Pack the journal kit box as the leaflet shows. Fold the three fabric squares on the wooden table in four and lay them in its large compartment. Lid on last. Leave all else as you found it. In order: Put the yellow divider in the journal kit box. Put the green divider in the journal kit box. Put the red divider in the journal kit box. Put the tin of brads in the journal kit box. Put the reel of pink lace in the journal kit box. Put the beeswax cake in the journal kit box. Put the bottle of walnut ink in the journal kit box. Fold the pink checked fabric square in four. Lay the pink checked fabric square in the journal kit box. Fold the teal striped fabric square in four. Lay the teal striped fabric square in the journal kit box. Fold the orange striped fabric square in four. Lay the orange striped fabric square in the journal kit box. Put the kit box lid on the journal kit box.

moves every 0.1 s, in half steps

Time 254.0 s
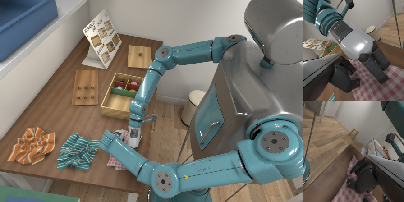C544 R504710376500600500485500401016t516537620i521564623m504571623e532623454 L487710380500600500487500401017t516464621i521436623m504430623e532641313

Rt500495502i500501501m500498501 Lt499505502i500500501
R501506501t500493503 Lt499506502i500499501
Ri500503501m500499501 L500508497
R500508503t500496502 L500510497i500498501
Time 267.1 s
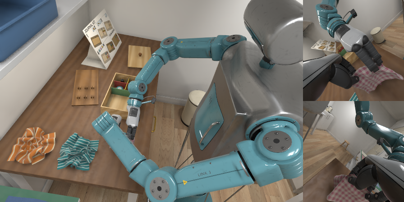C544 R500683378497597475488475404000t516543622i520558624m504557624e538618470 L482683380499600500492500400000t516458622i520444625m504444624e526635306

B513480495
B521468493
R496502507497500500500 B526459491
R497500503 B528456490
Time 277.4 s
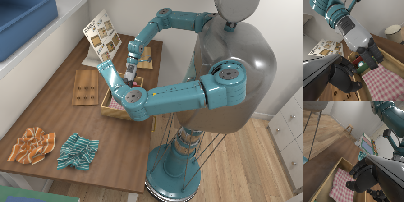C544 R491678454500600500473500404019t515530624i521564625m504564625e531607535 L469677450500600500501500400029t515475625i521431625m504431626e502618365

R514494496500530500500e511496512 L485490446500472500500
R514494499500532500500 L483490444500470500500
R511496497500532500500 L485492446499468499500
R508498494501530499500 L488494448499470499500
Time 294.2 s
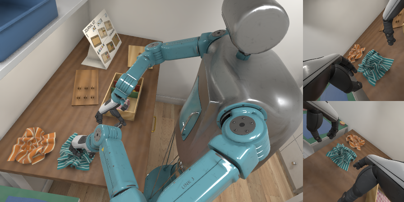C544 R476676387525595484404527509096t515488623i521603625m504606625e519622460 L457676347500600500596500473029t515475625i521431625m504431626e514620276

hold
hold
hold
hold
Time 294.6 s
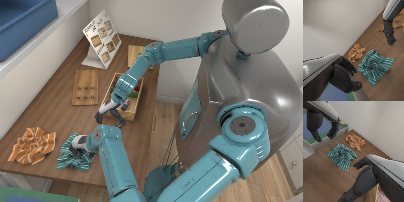C544 R476677387525595484404527509096t515488623i521603625m504606625e519622460 L457676347500600500596500473029t515475625i521431625m504431626e514620276

R496502499501498501500t500509501i500497500m500496500 L500502500
R492504500502496504500t500514501i500491500m500490500 L499506501
R483510501503494508500t500515501i500491500m500488500 L497510503
R475514501506492511500t500512500i500494499m500488500 L494514503500502500500
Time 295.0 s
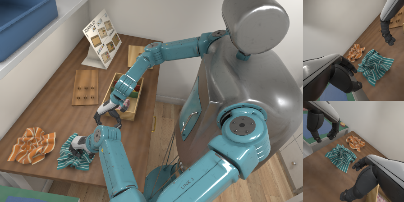C544 R473678388522597487403522506076t515503624i521592626m504595625e518622460 L457678348500600499596500473029t515475625i521431625m504431626e514620276

R465518500508488515500t500513500i500492499m500488500 L493520505
R456522501508484518500t500513500i500490500m500488500 L492526506500502500500
R453526501509484519500t500513500i500489500m500488500 L490528505501502501500
R455524499508484521500t500510500i500489500m500488500 L490526505501502501500
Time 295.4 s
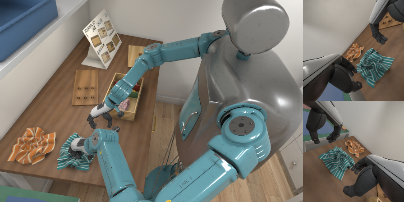C544 R464683388510599495401510496048t515518624i521581626m504581626e518623457 L455683349500600500596500471029t515475625i521431625m504431626e514623278

R462520500508486518500t500509500i500489500m500488500 L492522506500502500500
R470518500508490515500t500498500i500498500m500499500 L493518505500502500500
R479512500505492510500t500506499i500495499m500497499 L494512503
R489508501502496507500t500501500i500497500m500497500
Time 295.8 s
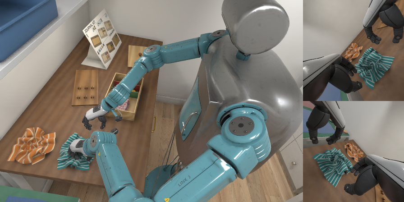C544 R457686388501600500401501489036t515523624i521573625m504574625e517624454 L453686350500600500596500470029t515475625i521431625m504431626e513624280

Rt500503499i500496499m500498499 L500502500
Rt501512497i500491498m500495499
R500500500t500499500i500499500m501500500
Rt500507499i500496500m500497500
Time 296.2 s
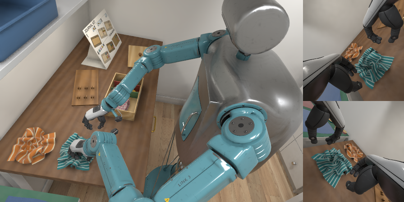C544 R457687388500600500401500489026t515528623i521568625m504570625e518624454 L453686350500600500596500470029t515475625i521431625m504431626e514624280

Rt499495502i500502501m500500501
Rt500503500i500498500m500498500
Rt500495501i500502500m500500501
Ri500501500
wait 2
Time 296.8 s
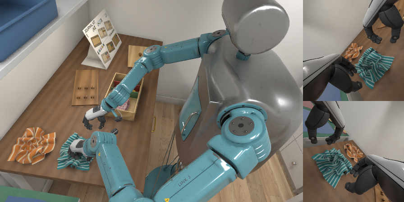C544 R457687388500600500401500489029t515525624i521568625m504569626e518624454 L453686350500600500596500470029t515475625i521431625m504431626e514624280

R499502499500498500500t500503500i500499500m500496499 L499504501500502500500t500494500i500503500m500503500
R500506497t500505500i500497500m500494499 L501508501t500492500i500505500m500506500
R501514496500496500500 L501514501500504500500i500505500
R502520491500494500500t500504500i500497500m500495500 L501520501500506500500t500494500i500505500m500506500
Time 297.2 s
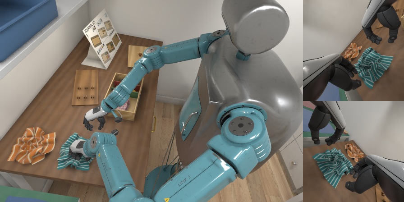C544 R457688388500600500401500487021t515529624i521566625m504564625e518625454 L454688350500600500595500469018t515469625i521436625m504436626e514625280

R501528487500494500500t500504500i500497500m500496500e499504486 L503528503500506500500t500494500i500505500m500506500
R501534487500494500500i500497500m500496500 L504534501500508500500i500505500m500506500
R501538487500492500500t500504500i500497500m500495500 L504538501500508500500i500505500m500505500
R502540489500492500500t500504500i500497500m500496500 L504540501500508500500t500496498i500502499m500502499
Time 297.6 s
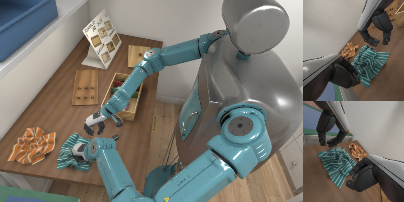C544 R457695385500600500402500482013t515533624i521563625m504559625e518627450 L454695350500600500593500464006t515463625i521441626m504443626e515627281

R502540491500494500500t500504500i500497500m500497500 L501540501t500499500i500503500m500501500
R501538496t500504500i500496500 L501538501500502500500
R500532497i500496500 L501532501
R500526500i500496500 L501526499
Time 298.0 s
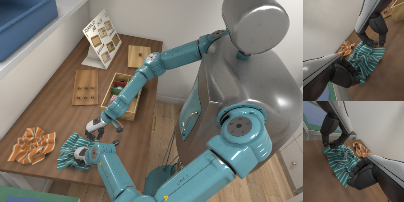C544 R458703384500600500402500480005t516537624i521558625m504556625e520630447 L455703350500600500592500461003t515462625i521444626m504444626e516630283

R500516500t500502499i500499500m500499500 L500518500
R500510500t500507498i500497499m500497499 L500510500
Rt499499500i500499500m500499500 Le496496502
R500502500m500501501 L500502500
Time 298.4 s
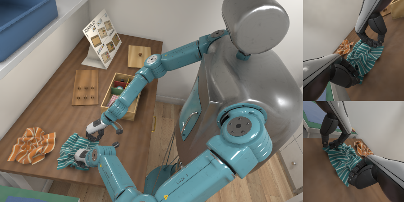C544 R458705384500600500402500480000t516542623i521555625m504554625e520631446 L455706350500600500592500461003t515462625i521444626m504444626e516631284

hold
Rm500501500 L500500500
L500500500
R500502500 L500502500
R500506500 L500506500
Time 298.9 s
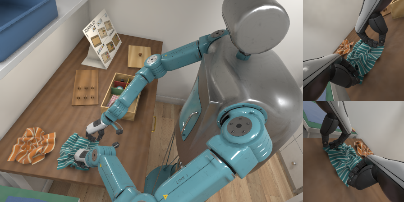C544 R458706384500600500402500480003t515538624i521556625m504556625e521631445 L455706350500600500592500461003t515462625i521444626m504444626e516631284

R500510500 L500508500
R500510500 L500510500
R500510500 L500512500
R500512500 L500512500
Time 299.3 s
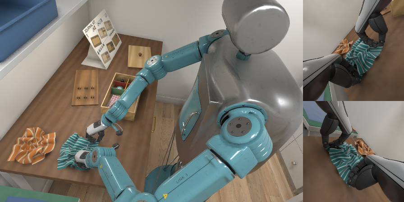C544 R458708384500600500402500480003t515538624i521556625m504556625e521632444 L455708350500600500592500461003t515462625i521444626m504444626e516632285

R500512500 L500510500
R500508500 L500508500
R500506500 L500506500
hold
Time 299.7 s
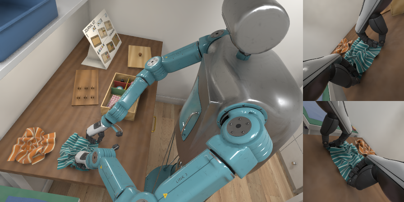C544 R457710384500600500402500480003t515538624i521556625m504556625e522633443 L455710350500600500592500461003t515462625i521444626m504444626e516633286

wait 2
R500502500 L501502499t500500499m500500499
hold
R500504500 L500504500
hold
Ri501500501 Lm500500501
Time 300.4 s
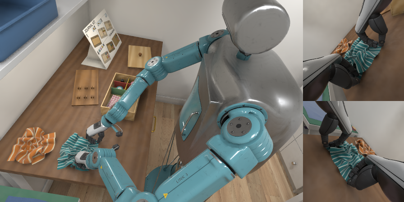C544 R457710384500600500402500480003t515538624i521556625m504556625e522633443 L455710350500600500592500461003t515462624i521445625m504444625e516633286

Rt501500500
R506504503i501501501 L504504496i500499500
R512504505 L508504494
R515504508 L512504492
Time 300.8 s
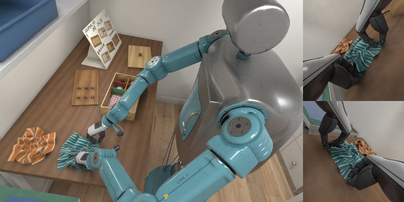C544 R459710384500600500402500480003t516538624i522556626m504556625e522633444 L456710350500600500592500461003t515462624i521444625m504444625e517633285

R515504508 L512504492
R513504506 L511504491
R513504509i499500499 L511504491
R513504509 L512504489
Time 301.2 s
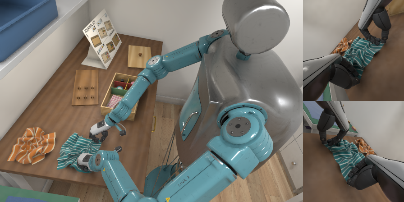C544 R461710386500600500402500480003t516538624i521556625m504556625e523634448 L458710348500600500592500461003t515462624i521444625m504444625e518633283

R515504508 L514506491
R513504506 L512504492
R512504508i500501500 L512504492i501500500
R513504506t500503499i500498499m500499499 L511506491
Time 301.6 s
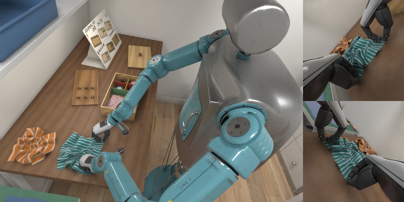C544 R464710387500600500402500480003t516538624i521557625m504556625e524635450 L460710347500600500592500461003t515462624i521444625m504444625e520633281

R515504508t500507498i500495499m500498499 L511506491
R515504508t501510497i500493498m500497499 L514504491
R512502508t501509497i500494498m500497499 L514504491
R509502505t501506498 L510506492
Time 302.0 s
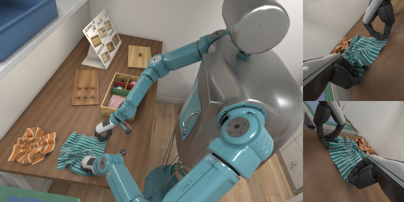C544 R467710389500600500402500480000t515544622i521553624m504553624e525635453 L462710345500600500592500461003t515462624i522444625m504444625e521633279

R504504504t500494502i500503501m500503501 Li499500501
Rm500503502
R500504500i500504502 Li499500500
hold
Rt500495501 L501506499
Ri500505501m500502500 Li500499500
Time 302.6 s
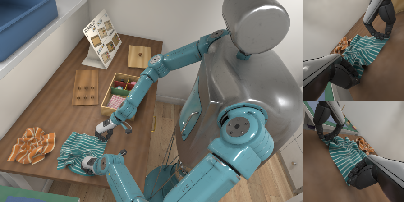C544 R467710389500600500402500480000t515539624i521554625m504555625e525635453 L463710345500600500592500461003t515462624i521445625m504444625e521633279

R500504500t500496501 L501504499
R500502500t500496501 L501502499i500499500
R500498500i500505502 L501498499
R499490501t500496502 L501490499
R499482501t500492501i500509501m500505500 L499482499500498500500t500505500i500495500m500494499
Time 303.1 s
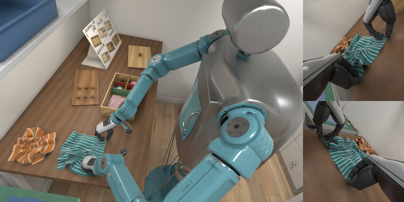C544 R467709389500600500402500480007t515536625i521559627m504556625e525635454 L463709345500600500592500461003t515462624i521444625m504444626e521633278

R497476500t500490500i500510499m500510500 L497476500t500511500i500489500m500489499
R496472499500504500500t500490499i500510499m500512500 L497472503501496499500t500513500i500488500m500488500
R493470499500508500500i500506499 L494470503499492499500
R493470499500510500500i500502500 L490470505500490500500
